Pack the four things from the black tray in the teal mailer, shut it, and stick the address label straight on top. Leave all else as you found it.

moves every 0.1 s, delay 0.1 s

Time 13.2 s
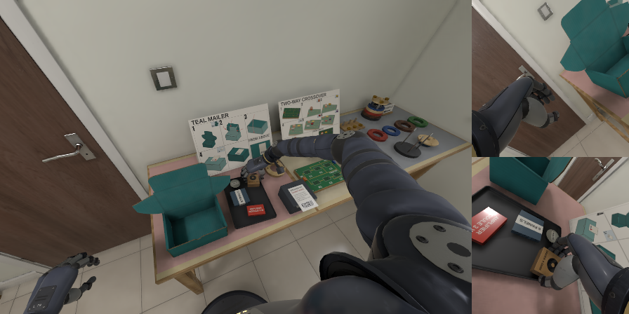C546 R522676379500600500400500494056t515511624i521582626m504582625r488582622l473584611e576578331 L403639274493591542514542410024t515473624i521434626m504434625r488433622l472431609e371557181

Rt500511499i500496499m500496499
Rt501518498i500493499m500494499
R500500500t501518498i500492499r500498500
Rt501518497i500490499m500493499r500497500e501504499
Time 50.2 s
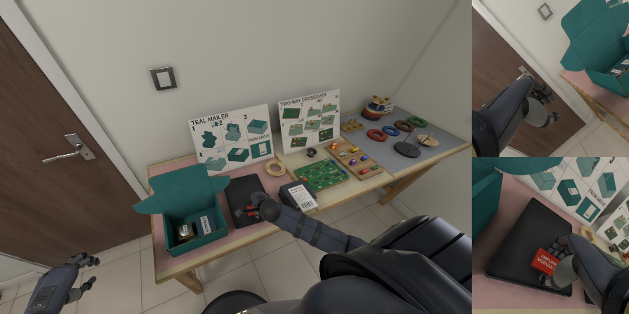C546 R522679340501600500487500599047t515516624i521577625m504578625r487579622l473580609e593622272 L403640274493591542514542410024t515473624i521434626m504434625r488433622l472431609e371557181

Rt500504500i500495500m500495500r500495500l500495500
Rt500499500i500495500m500495500r500495500l500495500
Rt500503500i500499500m500500499r500495500l500496500
Rt500511498i500497499m500499499
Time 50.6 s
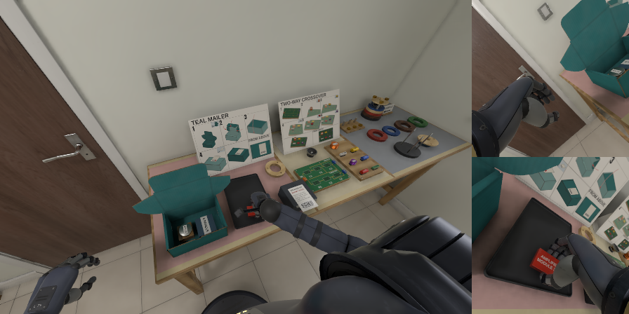C546 R522679340501600500488500599042t515517624i521574626m504574626r487574622l473575609e593622272 L403640274493591542514542410024t515473624i521434626m504434625r488433622l472431609e371557181

Rt501519497i500494499m500499499r500498500
Rm500496499r500498499
R500490500t500518497i500491498m500494499r501497499l500498500
R500473500i500489498e507494508
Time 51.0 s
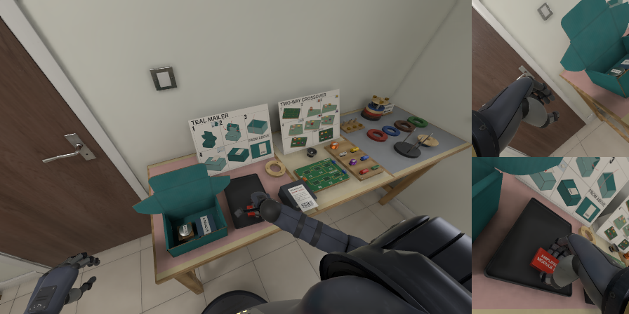C546 R522678340501600500488500599040t516519624i521574626m504574625r487573622l473572609e594621272 L403640274493591542514542410024t515473624i521434626m504434625r488433622l472431609e371557181

R500460500
R499456499500499500500
R491458496499493500500i499491499
R478461490499484500500
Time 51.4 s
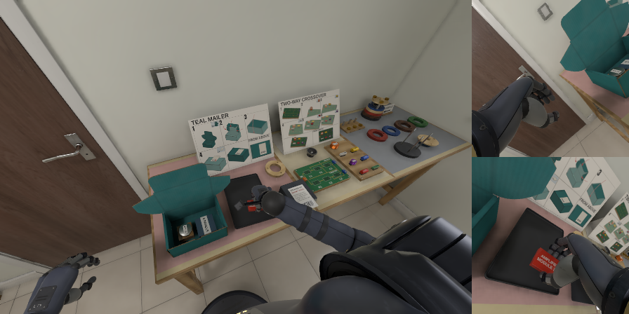C546 R522662340500600500486500599040t516519624i521573625m504573625r488573622l473570609e597618277 L403640274493591542514542410024t515473624i521434626m504434625r488433622l472431609e371557181

R464470486500481500500
R453483484500485500500
R446493484500491500500e458519514
R445498484e450520510
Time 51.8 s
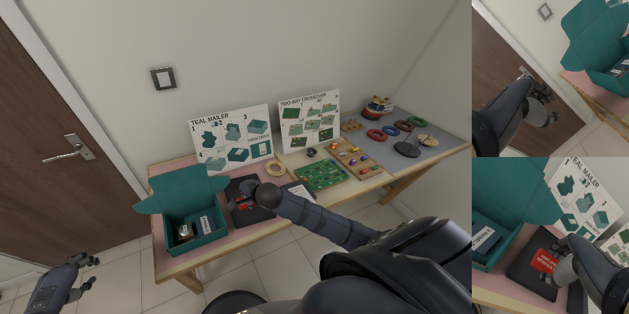C546 R505651334500600500464500593040t516519624i521574626m504573625r488573622l473570609e586622284 L403639274493591542514542410024t515473624i521434626m504434625r488433622l472431609e371557181

R445499485e447519505
R446500485e446516503
R446500485e446511502
R446500485
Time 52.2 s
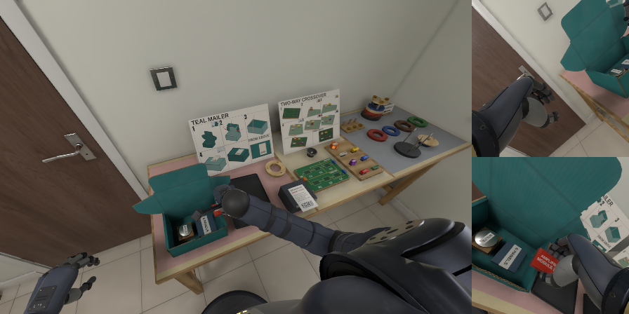C546 R482651327501600500462500593040t516519624i520574626m504573625r488573622l473570609e563629286 L403639274493591542514542410024t515473624i521434626m504434625r488433622l472431609e371557181

R458499488
R480500494t498517497i500490498
R496500499
hold
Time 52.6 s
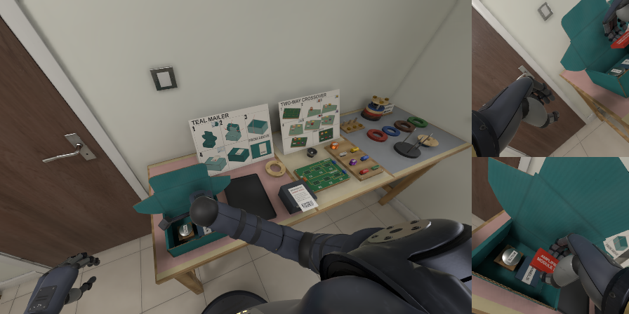C546 R468651323501600500462500593040t515519624i521573626m504573625r488573622l473570609e552630285 L403640274493591542514542410024t515473624i521434626m504434625r488433622l472431609e371557181

hold
hold
R499515500
R500531500
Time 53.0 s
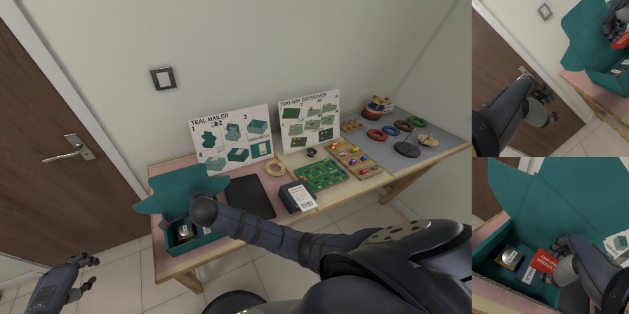C546 R468651323500600500462500593040t515518624i521573626m504573625r488573622l473570609e553630284 L403640274493591542514542410024t515473624i521434626m504434625r488433622l472431609e371557181

R501539500
R501538500t500518496i500491498r500498500
R501533500e506501496
R500527500
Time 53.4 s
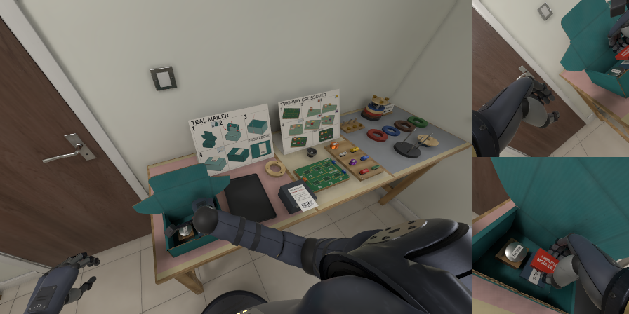C546 R468667323501600500462500593040t515518624i521573625m504573625r488573622l473570609e555631281 L403640274493591542514542410024t515473624i521434626m504434625r488433622l472431609e371557181

R500520500
R500514499
R500507500
R500502500
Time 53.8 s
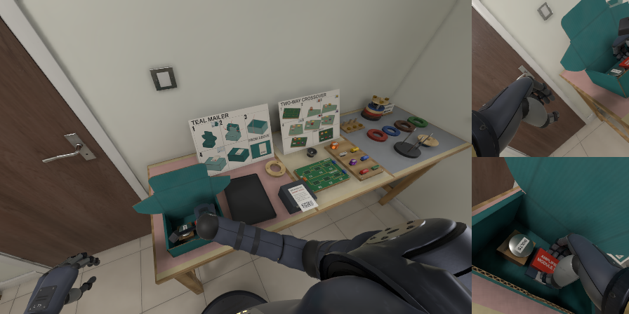C546 R468675323501600500462500593040t515519624i521573625m504573625r488573622l473570609e556632280 L403640274493591542514542410024t515473624i521434626m504434625r488433622l472431609e371557181

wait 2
Rt500509498i500496499m500497499r500498500
Rt501500500i500499500m500499500r500499500
Rt500499500i500502500m500502500r500502500l500502500
Rt500498500i500503500m500503500r500503500l500503500
Rt499497500i500504500m500504500r500505500l500505500
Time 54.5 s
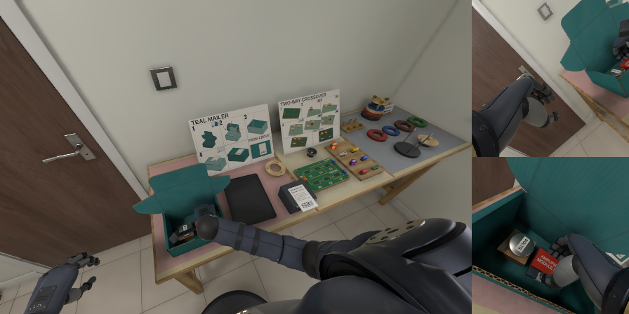C546 R468675323500600500462500593043t515516624i521575625m504575625r488574622l473571609e556632280 L403640274493591542514542410024t515473624i521434626m504434625r488433622l472431609e371557181

Rt500495500i500506500m500506500r500507500l500510500
Rt500496500l500510500
Rt500498500i500503500
hold
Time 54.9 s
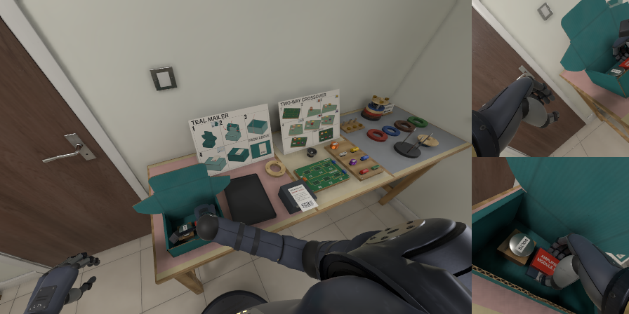C546 R468676323500600500462500593054t515512624i521581625m504581625r487581622l472582609e556632280 L403640274493591542514542410024t515473624i521434626m504434625r488433622l472431609e371557181

hold
R500491500t500501500
R500474500
R500462500
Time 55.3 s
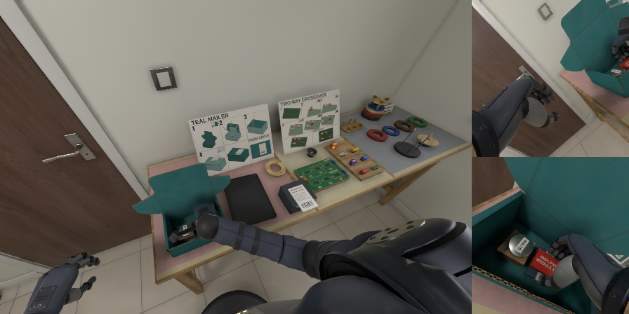C546 R468671323500600500462500593053t515513624i521581625m504581625r487582622l473583609e556631281 L403640274493591542514542410024t515473624i521434626m504434625r488433622l472431609e371557181

R500458500
R500459500e492496512
R500459500
R500468500
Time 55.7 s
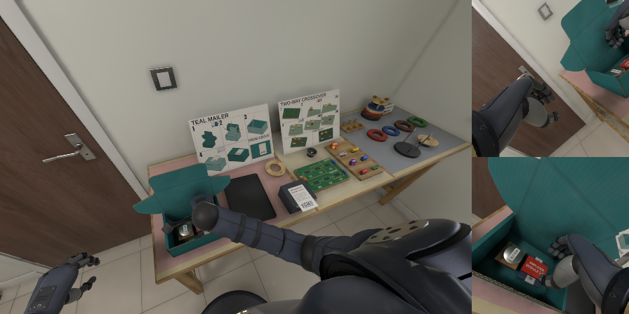C546 R468653323500600501462500593053t515513624i521581625m504581625r487582622l473583609e553630285 L403640274493591542514542410024t515473624i521434626m504434625r488433622l472431609e371557181

R500484500
hold
hold
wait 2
B495500500
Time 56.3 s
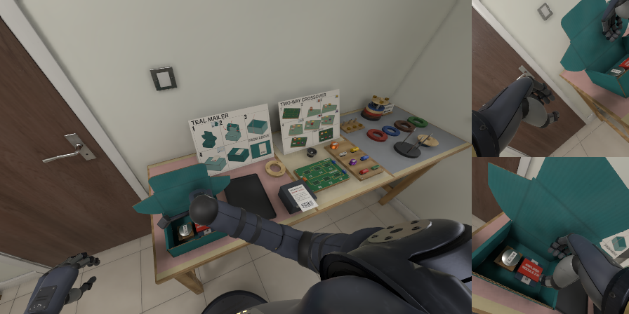C546 R468649323500600500462500593053t515513624i521581625m504581625r487582622l473583609e552630286 L403640274493591542514542410024t515473624i521434626m504434625r488433622l472431609e371557181

B483500500
B469500500
B460500501
R502497495 B463500501
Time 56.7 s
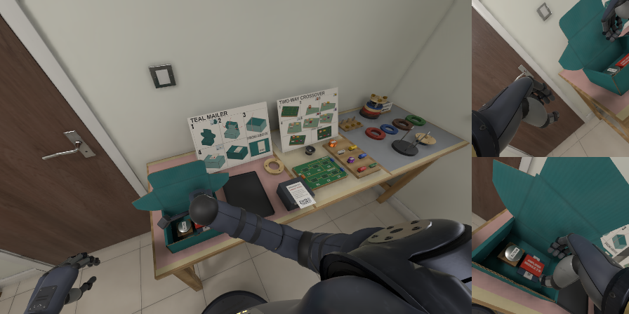C547 R468649322501600500462500593053t515513624i521581625m504581625r487582622l473583609e553630282 L403640273494591541514542410024t515473624i521434626m504434625r488433622l472431609e372557177

B475500501
hold
hold
hold
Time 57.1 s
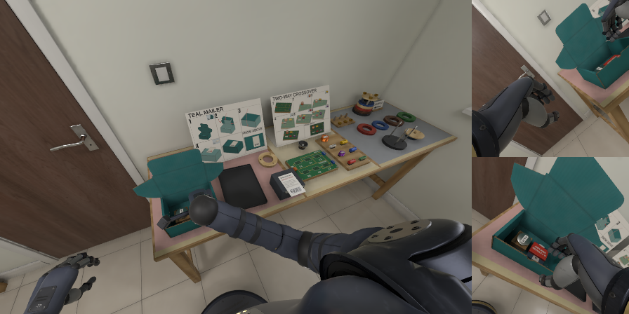C546 R468649324500600501462499593053t515513624i521581625m504581625r487582622l473583609e551630287 L403639274493590542514543411024t515473624i521434626m504434625r488433622l472431609e370557183

hold
hold
hold
hold
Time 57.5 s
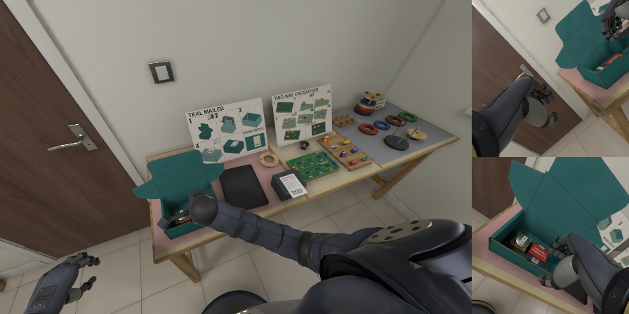C546 R468649323500600500462500593053t515513624i521581625m504581625r487582622l473583609e551630286 L403639274493591542514543411024t515473624i521434626m504434625r488433622l472431609e370557182

hold
hold
hold
R495479501507498503500t500508500i500492500m500492500r500492500l500493500 L508501515497498488500
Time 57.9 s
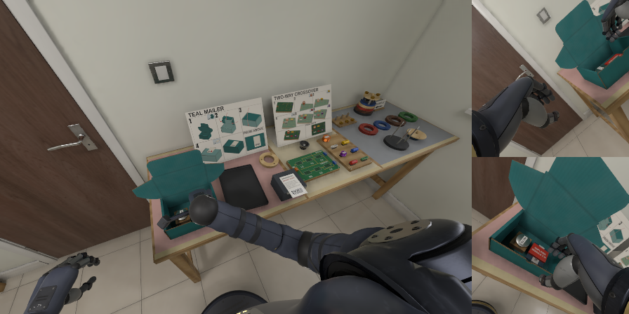C546 R468649323500600500462500593053t515513624i521581625m504581625r487582622l473583609e552630285 L403640274493591542514542410024t515473624i521434626m504434625r488433622l472431609e371557181

R488459505514497505500t500512500i500488500m500488500r500488500l500488500 L514503533494495475500
R484451508517497506500t500512500i500488500m500488500r500488499l500489500 L517504542492494469500
R483452509517496506500t500501500i500499500m500499500r500494499 L517505542492494469500
R484451510517496506500t501506499i500496499m500498499r500496500l500496500e488491518 L517504541493495469500
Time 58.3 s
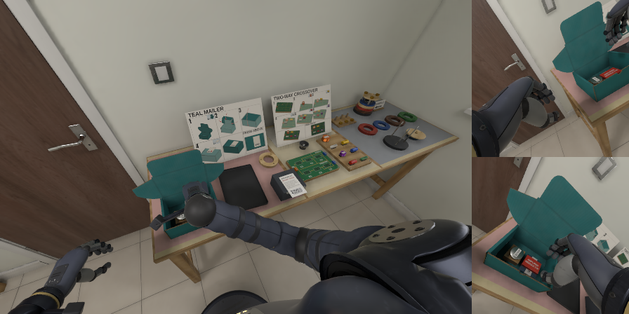C546 R463633326493598519459479589031t515524624i521569626m504569625r487570622l472572609e547628290 L410641287523591534532526409024t515473624i521434626m504434625r488433622l472431609e368564193

R485450512515497506500t500503500i500497500m500497500e486488521 L518504539493494470500
R486453519511498505500t501505499i500495499m500497499r500498500e482486523 L518505540493494471500
R486457527507498503500t500501500i500498500m500498500 L519508540493495473500
R486461534t500504500i500498500 L518512537495496480500
